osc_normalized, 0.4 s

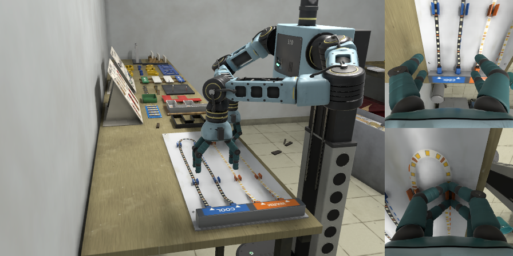R 289 -104 15, 0 0 -100, -100 0 0, 0, tips 18 -5 129, 19 5 130, -19 8 130, -19 -2 129. L 467 321 116, 0 1 -100, -100 -1 0, 93, tips 19 55 131, 19 -54 132, -19 -54 131, -19 55 132. Base. Camera 714 1181 542, -19 -92 -33, -98 20 1

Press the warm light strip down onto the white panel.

[0.000, 0.000, 0.000, 0.000, 0.000, 0.000, 0.66, 0.000, -0.090, 0.031, 0.000, 0.141, 0.045, 0.000, 0.117, 0.046, 0.000, -0.171, 0.045, 0.002, -0.001, 0.000, 0.000, 0.000, 0.000, -0.67, 0.000, 0.000, 0.000, 0.000, 0.000, 0.000, 0.000, 0.000, 0.000, 0.000, 0.000, 0.000, 0.000, 0.000, 0.000]
